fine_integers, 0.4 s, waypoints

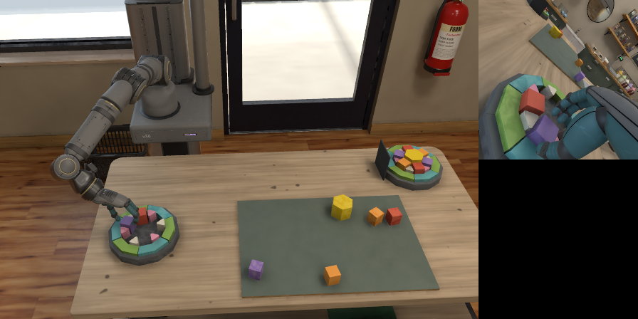R 605 -45 65, 5 13 -99, 28 95 14, 39, tips 13 14 104, 20 66 105, 5 66 106. Base. Camera 1419 243 974, -75 3 -66, 5 100 -1
60509,-4521,6501,4501,30709,2078,3919,1263,1416,10440,2034,6597,10515,495,6593,10596,0,0,0

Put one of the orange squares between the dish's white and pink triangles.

64346,-4693,8445,12368,29785,2452,4442,1270,1131,10440,2032,6724,10514,492,6848,10510,0,-18,1
